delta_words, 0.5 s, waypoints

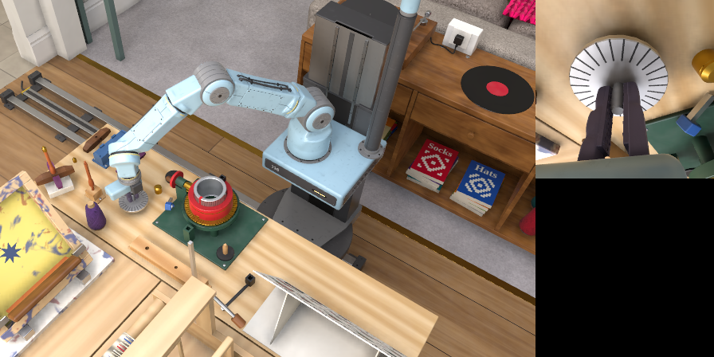R -362 1381 1049, 0 100 1, 76 0 65, 11. Base. Camera 1423, 3 77 63, 100 -4 0

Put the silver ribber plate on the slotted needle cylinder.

R right 36 up 115 near 6 tipnear 1 close 11 B500499500
